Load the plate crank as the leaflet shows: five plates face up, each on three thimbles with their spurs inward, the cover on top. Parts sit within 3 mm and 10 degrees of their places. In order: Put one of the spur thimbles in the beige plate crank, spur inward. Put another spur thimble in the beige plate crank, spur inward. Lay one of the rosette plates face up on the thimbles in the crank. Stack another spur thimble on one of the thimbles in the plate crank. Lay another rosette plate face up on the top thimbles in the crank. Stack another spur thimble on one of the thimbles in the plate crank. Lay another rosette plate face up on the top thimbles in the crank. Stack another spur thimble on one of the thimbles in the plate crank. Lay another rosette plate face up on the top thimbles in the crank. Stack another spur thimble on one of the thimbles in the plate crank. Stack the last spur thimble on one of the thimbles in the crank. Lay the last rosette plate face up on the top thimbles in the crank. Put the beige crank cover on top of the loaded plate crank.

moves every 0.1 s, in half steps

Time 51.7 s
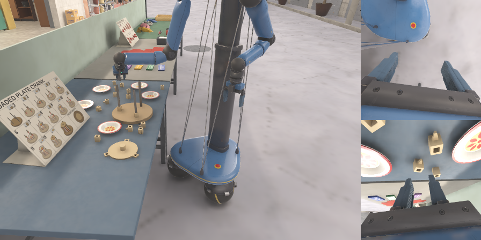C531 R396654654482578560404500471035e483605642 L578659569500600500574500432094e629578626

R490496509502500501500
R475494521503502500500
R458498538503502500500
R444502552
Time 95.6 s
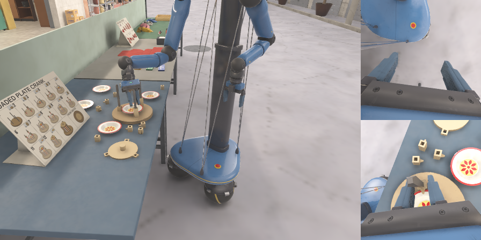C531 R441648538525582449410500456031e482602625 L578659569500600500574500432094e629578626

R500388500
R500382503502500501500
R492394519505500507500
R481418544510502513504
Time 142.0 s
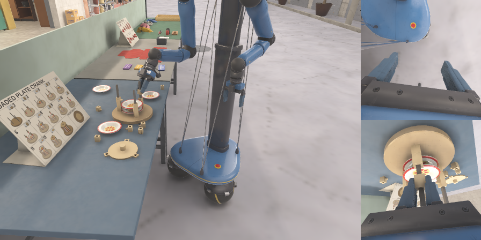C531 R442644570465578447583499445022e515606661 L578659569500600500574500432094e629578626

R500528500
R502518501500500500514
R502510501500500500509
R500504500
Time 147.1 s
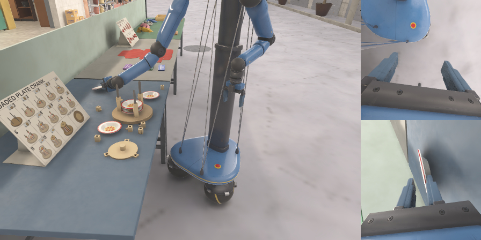C531 R369660634438538569525593472019e466597627 L578659569500600500574500432094e629578626

hold
hold
hold
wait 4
R503498500
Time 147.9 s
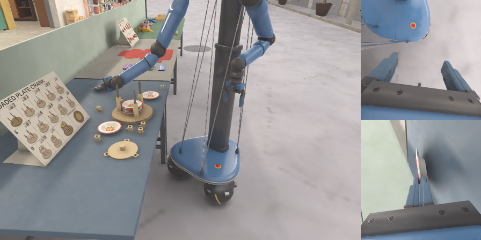C531 R369660634438538569525593472003e466597627 L578659569500600500574500432094e629578626

hold
hold
hold
R500478500
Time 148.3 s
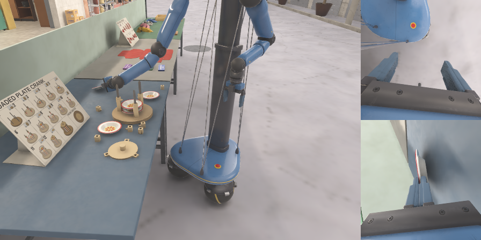C531 R369659634438538569526593472003e466597627 L578659569500600500574500432094e629578626

R501458498
R511436486499496502500
R526416469500490503500
R545414446502484504500
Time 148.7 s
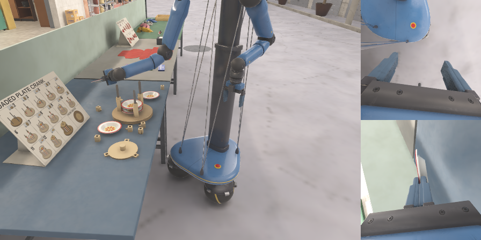C531 R373644629434538565527593473003e476602632 L578659569500600500574500432094e629578626

R561422426502480507500
R567432416502478507500
R570438413502476507500
R573440412504476508500
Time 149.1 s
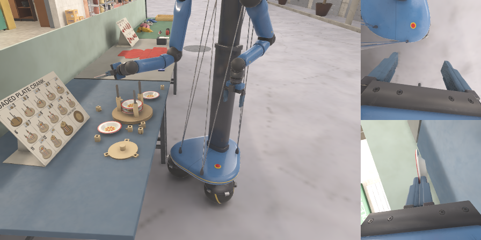C531 R389630611422534552527594478003e490606635 L578659569500600500574500432094e629578626

R574442414504476508500
R576444412502476510500
R578446412501476511500
R581450411502476510500
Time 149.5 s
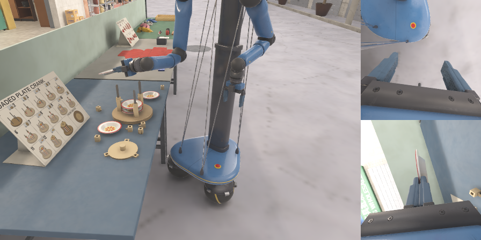C531 R406618592412528537524596484003e498607638 L578659569500600500574500432094e629578626

R584456411504476511500
R588466409504476514500
R591476409504476517500
R593490410507476519500
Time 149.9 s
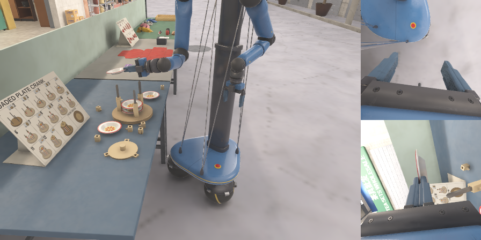C531 R425611573404518522516598491003e501607637 L578659569500600500574500432094e629578626

R593506410509476520500
R586522418509478520500
R574532429509482520500
R551536451506488515500
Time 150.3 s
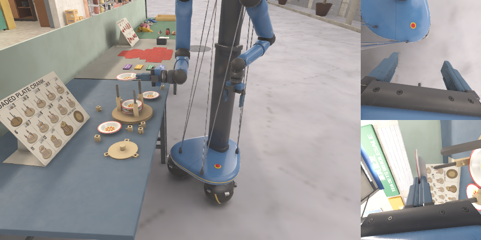C531 R443616556400502508502600499003e503606632 L578659569500600500574500432094e629578626

R526534475502494507500
R509522489
R503508497502500501500
R500500500
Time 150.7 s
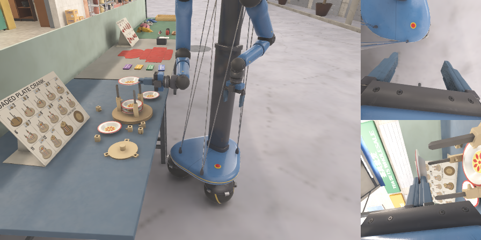C531 R445620554400500507500600500003e504606629 L578659569500600500574500432094e629578626

hold
R500500500
R500514500
R500532500500498503500
R500552500
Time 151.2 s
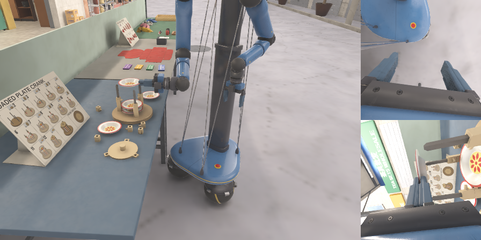C531 R445623554400499506499600500003e504606628 L578659569500600500574500432094e629578626

R502570501500500500500
R502576501
R500570500
R500554500
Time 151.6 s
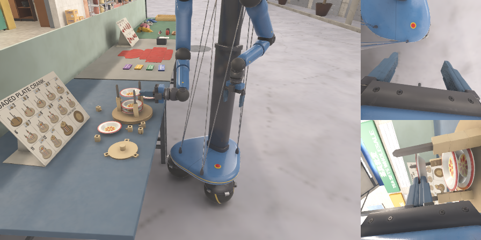C531 R445639554400499507499600500003e504604622 L578659569500600500574500432094e629578626

R500536500
R500524500
R500520500
R500518500
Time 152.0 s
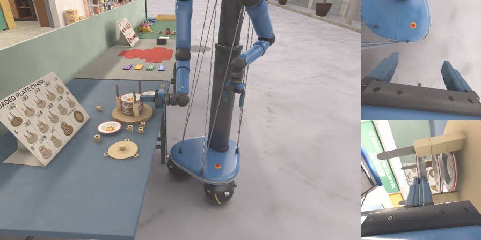C531 R445646554400500506500600500003e504603618 L578659569500600500574500432094e629578626

R500516500
hold
hold
hold
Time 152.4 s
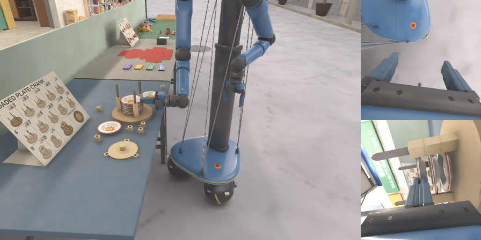C531 R445648554400500506500600500003e504602616 L578659569500600500574500432094e629578626

hold
R500500500500500500515
R500500500500500500514
hold
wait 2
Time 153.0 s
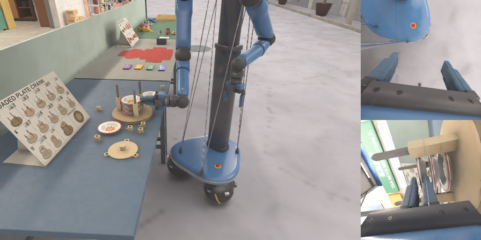C531 R445648554400500506500600500018e504602616 L578659569500600500574500432094e629578626

hold
R510500500
R527500499
R544500485498498490500
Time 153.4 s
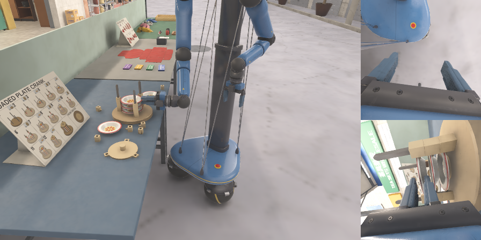C531 R448648554400500506500600500017e505602616 L578659569500600500574500432094e629578626

R556498464495496475500
R547496443489496457518
R523498423486494439500
R503498409483492429500
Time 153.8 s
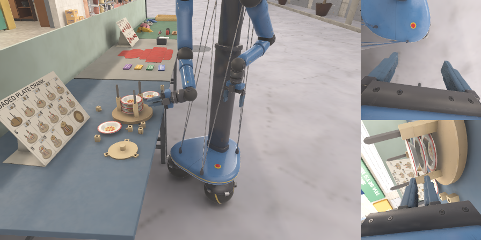C531 R457648545403524503524597495017e507602616 L578659569500600500574500432094e629578626

R494498407480490427500
R487502409478488427500
R482510415475486430500
R481516422472486430500
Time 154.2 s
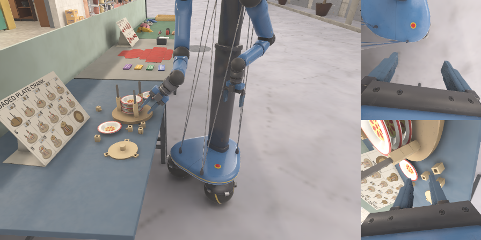C531 R454649523435575486576563485035e500599610 L578659569500600500574500432094e629578626

R484522432472486430500
R486530442474488431500
R490538450476488436500
R493542465480492449500
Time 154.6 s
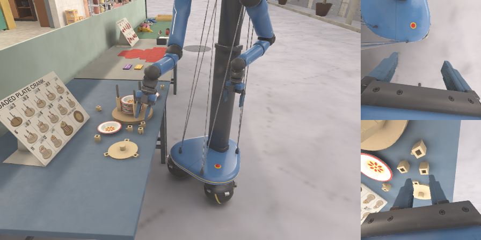C531 R452655509481592465598515486035e489595605 L578659569500600500574500432094e629578626

R495542481486496470500
R499534494493498486500
hold
R500504503
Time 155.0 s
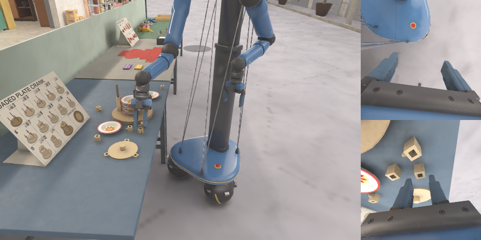C531 R451661506494591459599500487035e485593603 L578659569500600500574500432094e629578626

R500502503
hold
hold
hold
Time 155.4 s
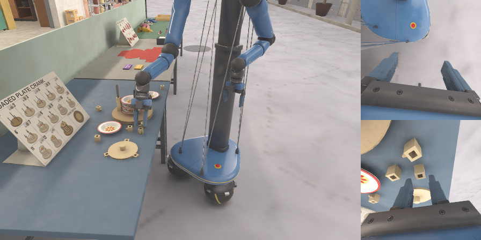C531 R451661506494591459599500487035e485593603 L578659569500600500574500432094e629578626

R500502500
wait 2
R500500500
hold
R500502500501500498500
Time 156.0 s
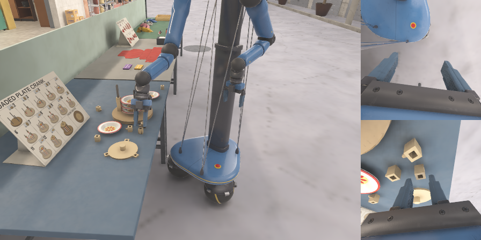C531 R451661506494591459599500487035e485593603 L578659569500600500574500432094e629578626

R500514500501498498500
R500526500501496498500
R500530500
R500528500
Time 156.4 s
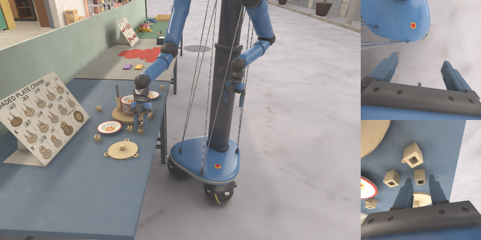C531 R451666506496591460599499489035e484592601 L578659569500600500574500432094e629578626

R500520500
R500510500
R500504500
hold
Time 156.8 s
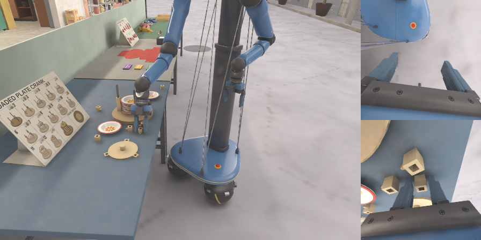C531 R451670506496591460599499489035e483591600 L578659569500600500574500432094e629578626

hold
R500500500500500500481
hold
hold
hold
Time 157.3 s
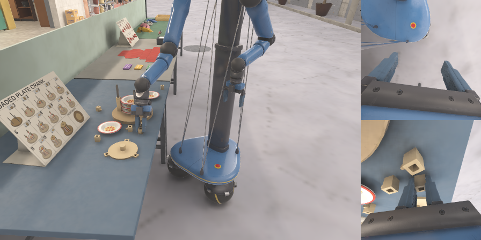C531 R451670506496591460599499489022e483591600 L578659569500600500574500432094e629578626

hold
hold
R500500500500500500493
R500500500500500500504
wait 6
R502482501
R502460501
R501434506500502500500
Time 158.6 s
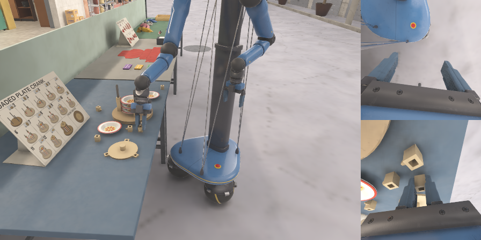C531 R451665506496591460599499489022e484592601 L578659569500600500574500432094e629578626

R502412517500504500500
R505400538501508498500
R508398559501514498500
R508400572500518497500
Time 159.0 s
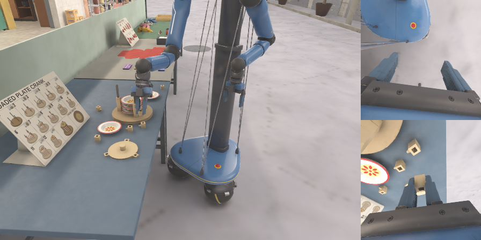C531 R452645514494591460598499482022e488598611 L578659569500600500574500432094e629578626

R506404578500518497500
R501412584501518498500
R493418590501520498500
R485424597501520498500
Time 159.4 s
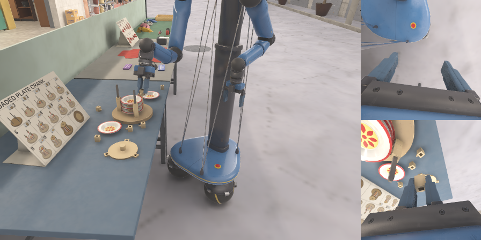C531 R452625532489591460595498469022e491603621 L578659569500600500574500432094e629578626

R475434602502520501500
R470448608502522501500
R469464612502524501500
R470490608502524501500
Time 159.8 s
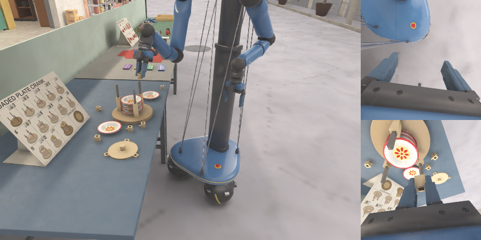C531 R447613552483591462590498456022e493606632 L578659569500600500574500432094e629578626

R472514596503520500500
R482528563503514500500
R491534529
R495524509502502501500
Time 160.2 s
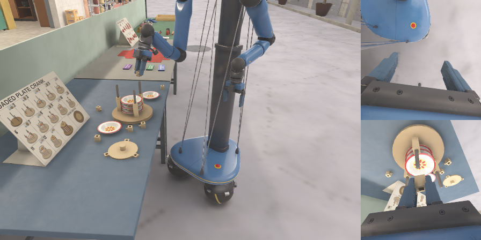C531 R443617570479591466583499445022e498607641 L578659569500600500574500432094e629578626

hold
hold
hold
R500514503
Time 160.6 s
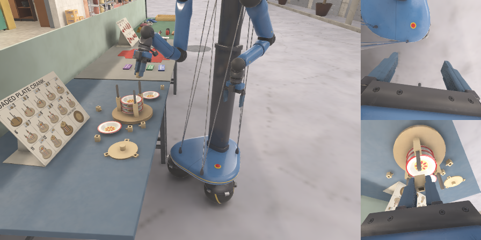C531 R442618570478591466583500445022e498608642 L578659569500600500574500432094e629578626

R502526504
R503528503
R502526501
R500528500
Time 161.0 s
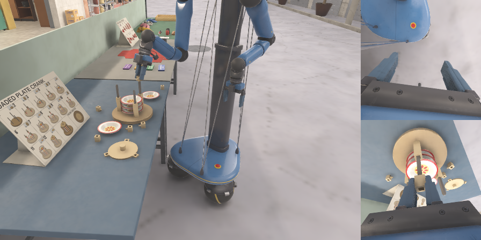C531 R443624571478592466583500445022e501608645 L578659569500600500574500432094e629578626

R498532499
R502548501
R502560501
R502558501
